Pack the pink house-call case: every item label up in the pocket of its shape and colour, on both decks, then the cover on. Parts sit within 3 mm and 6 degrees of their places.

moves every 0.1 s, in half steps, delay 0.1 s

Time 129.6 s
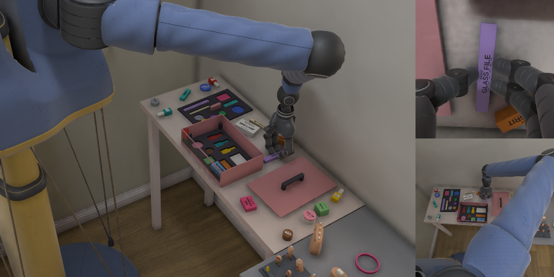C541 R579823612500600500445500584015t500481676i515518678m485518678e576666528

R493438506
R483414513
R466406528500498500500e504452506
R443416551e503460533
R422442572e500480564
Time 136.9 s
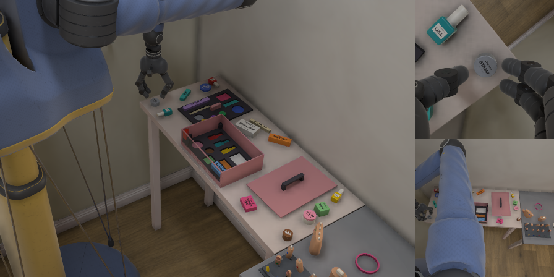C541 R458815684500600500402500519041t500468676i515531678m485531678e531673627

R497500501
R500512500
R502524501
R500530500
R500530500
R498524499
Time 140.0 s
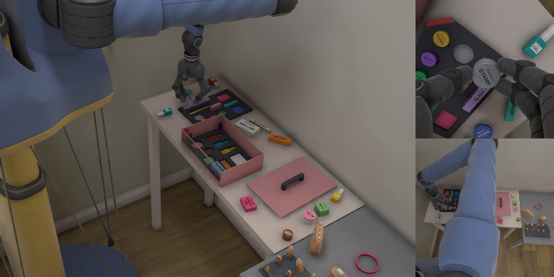C541 R500809665499600500407499536028t500474677i515524678m485525678e558663595

R529556485499504497500
R506550496499502497500t500508497i500495499m500492498
R498530499t500509497i500494499m500491498
R496512499t500508498i500495499m500492498
R498502499t500507498m500493498
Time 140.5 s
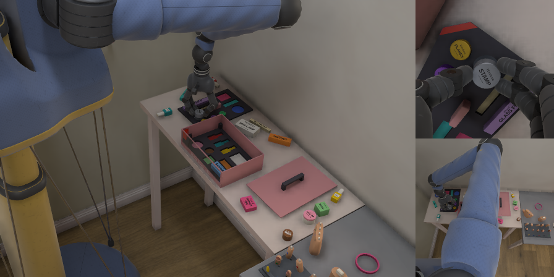C541 R505820663500600499407500538028t500474676i515524678m485525678e558671593

hold
Ri500496499
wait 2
R497496501
R497496503
hold
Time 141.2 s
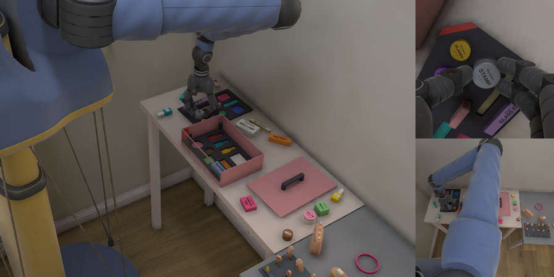C541 R505820664500600500407500538028t500474677i515524678m485525678e558671594

hold
hold
R497500497
R497504497
R496506499
R497506501
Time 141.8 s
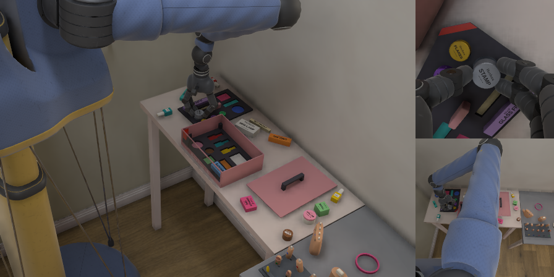C541 R505821663500600500407500538028t500474677i515524678m485525678e558672594

R498504499
R496504499
hold
hold
hold
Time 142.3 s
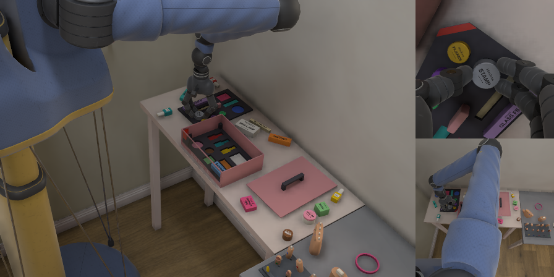C541 R505822663500600500407500538028t500474677i515524678m485525678e558672594

hold
Rt500506498m500494499
Rt500502500i500499500m500498500
Rt500499500i500501500m500501500
Rt500498500i500502500m500502500
Rt500497500i500504500m500504500
Rt500496500i500504500m500504500
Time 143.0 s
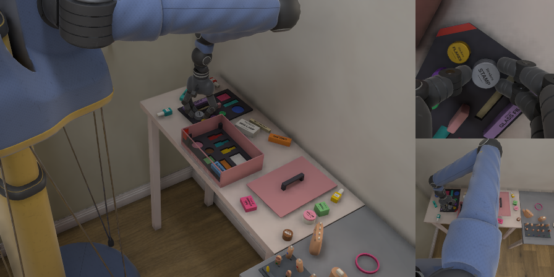C541 R504822663500600500407500538032t500471677i515526678m485526678e558672594

Rm500504500
Ri500502500m500504500
R497496501
R497480501m500503500e502488501
R497458503i500501500m500501500e507468498
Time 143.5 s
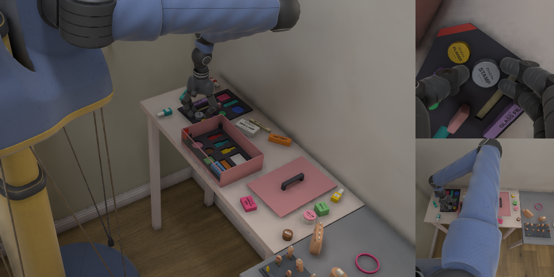C541 R504822663500600500407500538039t500468677i515529678m485530678e558672594

R493430514m500499500e504456506
R482416532e498450518
R468430563500498500500e479462546
R454456592e459482570
R445478608498498499500e442498587
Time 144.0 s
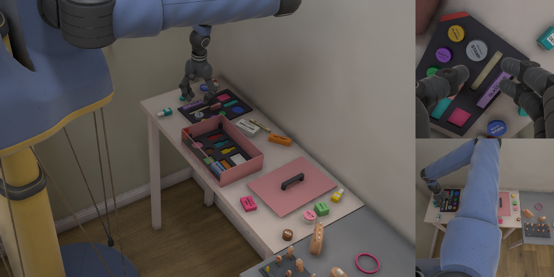C541 R500805673500600500407500537040t500468677i515530678m485530678e554661603

R445496610e433514590
R451520593500498500500e440530572
R462540569e445540557
R481544535503498499500
R491538512
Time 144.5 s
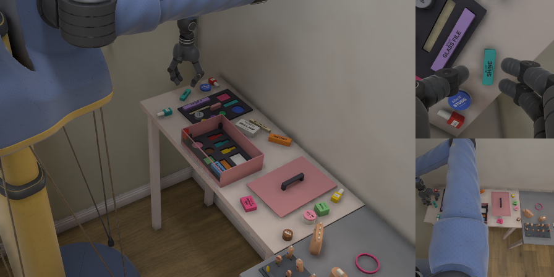C541 R487809698500600499407500536040t500468677i515530678m485530678e538667622

R498522499
hold
hold
R497498501
R497502501t500505500i500496500m500496500
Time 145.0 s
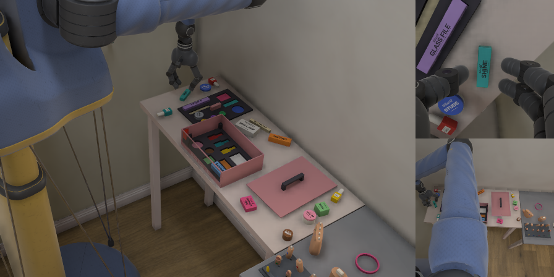C541 R487813699500600500406500535040t500468677i515530678m485530678e538670622

R498514499t500506500i500495500m500495500
R500528500t500501500i500499500m500499500
R500534500t500504499i500497500m500497500
R498536499t500501500i500498500m500498500
R496530499t500504499i500497499
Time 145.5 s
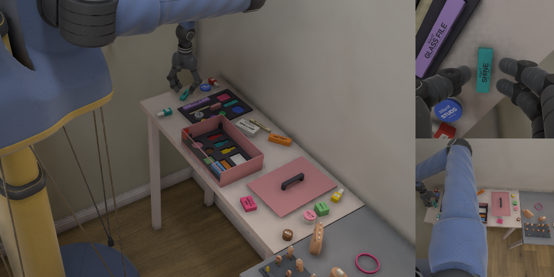C541 R488820699500600500406500535030t500473676i515526678m485526678e536675622

R498520499t500500501i500499500
Rt500499500
R498502499t500499500
hold
hold
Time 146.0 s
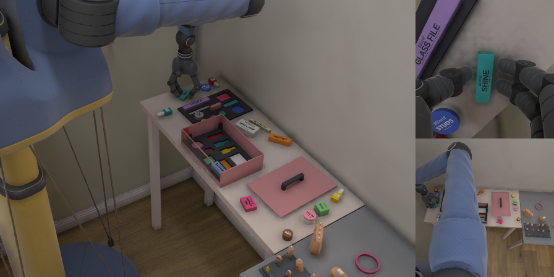C541 R488824699500600500406500535028t500474676i515525678m485525678e535678622

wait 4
R499498497
hold
hold
hold
Rt500505500i500495500m500495500
hold
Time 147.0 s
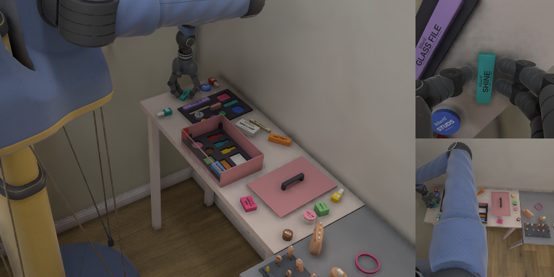C541 R488824699500600500406500535026t500475676i515524678m485524678e535678622

Rt500505500i500495500m500495500
Rt500505500i500495500m500495500
Rt500499500i500499500m500499500
Rt500503499i500497499m500498499
Rt500507497i500495498m500495498
Rt500511496i500493497m500493497
hold
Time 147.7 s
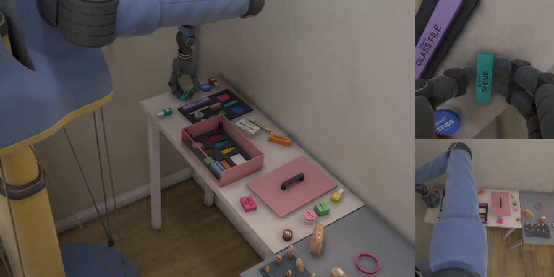C541 R488824699500600500406500535018t500479677i515519678m485519678e535678622

Ri500493498m500493498
R496486500
R497464501500502500500e506476502
R510440497500508500500e517462495
R530418494500516500500e534450476
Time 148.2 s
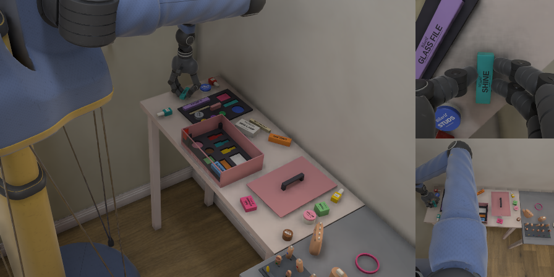C541 R488819699500600500407500536017t500480676i515519678m485519678e538672621

R560424488500524500500
R595450479498532499500
R614480474497536501500
R622492475499538502500e546500438
R619506473500538500500e537504445
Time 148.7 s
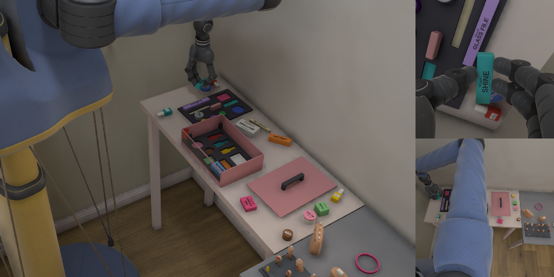C541 R512806693500600500421500561017t500480676i515519678m485519678e551666606

R610518474501534498500
R586536481499528497500
R547552489498518499500
R514554497501510498500
R500540500
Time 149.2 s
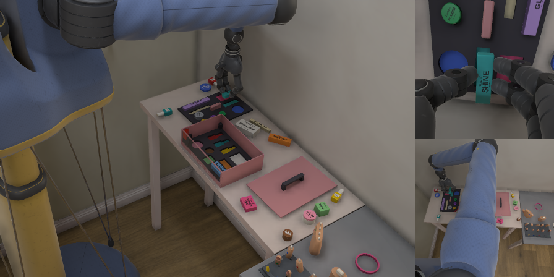C541 R535816689499600499439500579017t500480676i515519678m485519678e555674599

R496522499
hold
hold
hold
R497500501
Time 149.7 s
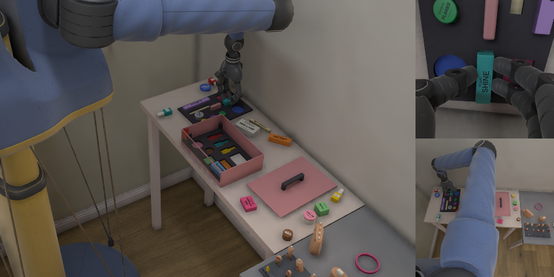C541 R535820689500600500439500579017t500480676i515519678m485519678e554676598

R497504501499502502500
R496506499
R496504499
R498504499
R497502501
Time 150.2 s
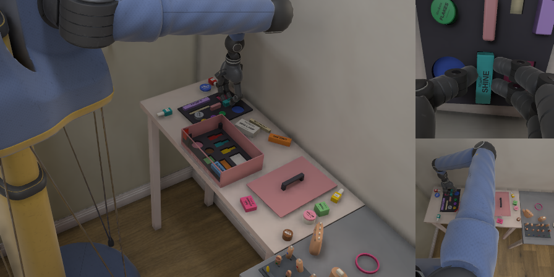C541 R535822689499600500440500580017t500480676i515519678m485519678e554677599

R496500500
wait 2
R498500499
Rt500507498i500494498m500495498
Rt500502499i500498499m500498499
Rt500499500i500501500m500501500
Rt500498500i500502500m500502500
Rt500497500i500503500m500503500
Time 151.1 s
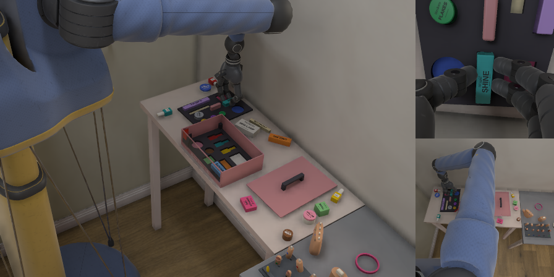C541 R535822689499600500440500580019t500478676i515520678m485520678e553677599

Rt500496500i500505500m500505500
Rt500486500i500515500m500514500
Rt500475500i500525500m500525500
Rt500467499i500531499m500531499
Rt500473500i500539497m500536498
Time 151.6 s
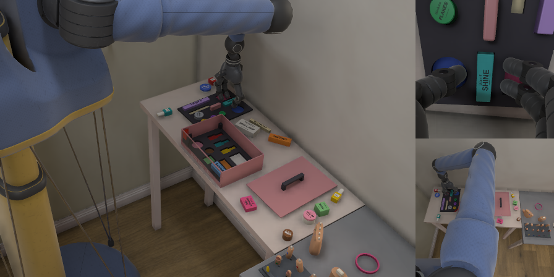C541 R535822689499600500440500580067t500454676i515542678m485543678e553678599

Rt500480500i500541495m500523500
Rt500490501m500511501
Ri500501501m500501501
Rt500499500i500488504
R498494499i500486504e497494508
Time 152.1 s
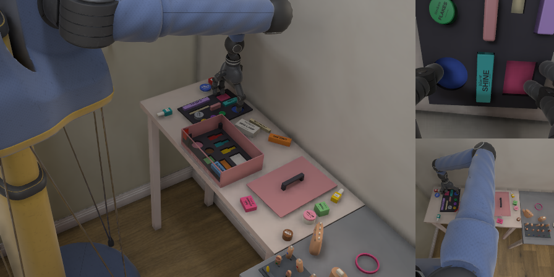C541 R535823689499600500440500580113t500434677i515575675m485565678e553678599

R498480499
R498460499501500498500i500496501
R503436492503500497500
R515420482506498496500
R536426460507496494500
